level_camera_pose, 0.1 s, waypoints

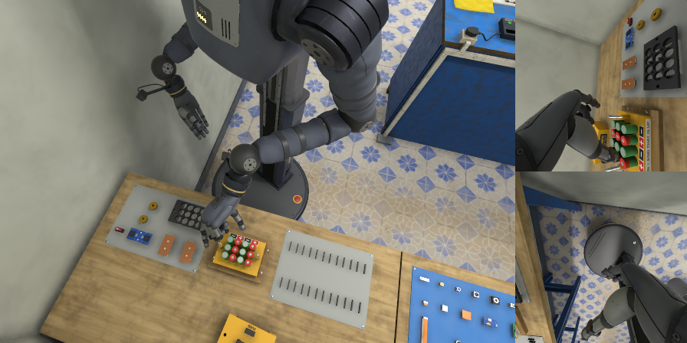R -200 776 526, 61 37 -70, -21 93 31, 96, tips 15 -12 123, 21 106 124, 4 106 125, -13 107 122, -28 104 102. L -95 728 167, 20 83 -52, 88 8 46, 60, tips 14 4 124, 15 -98 125, 6 -44 74, -10 -40 66, -22 -39 59. Base. Camera 847, -1 90 44, 100 1 0
R450694382561537430479593531096t500500500i500500500m500500500r500500500l500500500 L476682292520583448588508546060t500500500i500500500m500500500r500500500l500500500 B500500500

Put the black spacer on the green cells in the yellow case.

R450694382562537430479593531096 L470682296520588457581510557061i500499500m500500499
